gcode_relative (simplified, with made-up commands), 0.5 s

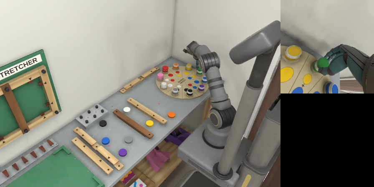R 419 -395 58, 0 0 -100, -27 -96 0, 34, tips 13 14 105, 17 60 105, 3 60 105. Base. Camera -224 878 1019, 52 -55 -65, -74 -68 -1

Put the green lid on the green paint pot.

G91 G1 X0.3 Y1.8 Z-0.8 A0.0 B0.0 C0.0 S18.6
